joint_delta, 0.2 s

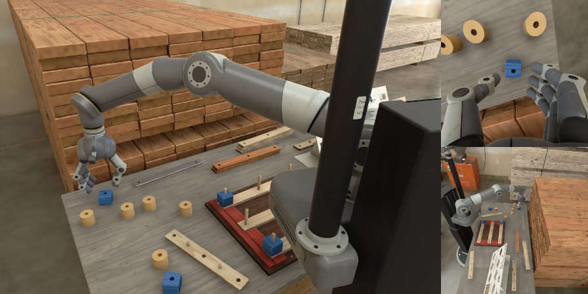R joints -47 71 17 44 -37 77 -48, 516 610 82, 0 4 -100, 9 100 4, 56, tips 0 -41 176, 30 38 178, 0 39 179, -30 39 178. Torso joints 855. Base. Camera -435 428 701, 85 -20 -48, -23 -97 0

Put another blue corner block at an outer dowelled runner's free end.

R499517499503505476516499t500500500i500500500m500500500r500500500 B500500500
